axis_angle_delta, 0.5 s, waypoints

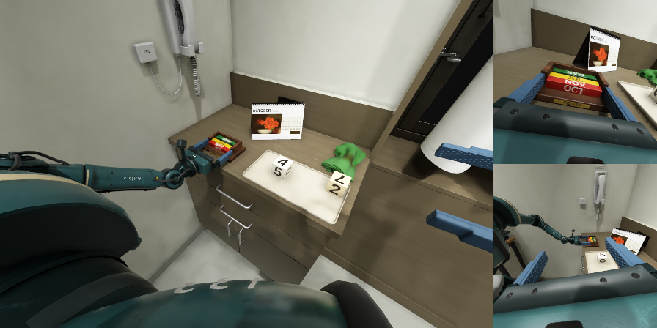R 357 -120 279, 16 98 -7, 97 -14 18, 110. L 548 384 29, 98 -17 -5, -17 -99 0, 110. Base. Head 27 43. Camera 103 37 455, 66 33 -68, 45 -89 0

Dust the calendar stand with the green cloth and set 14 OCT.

right position: 0.0 0.0 0.0
left position: -1.3 0.2 0.0; rotation: -0.51 0.84 0.17 0.2; gripper: 7.4
base: 0.0 0.0 0.0
head: -0.1 -0.1
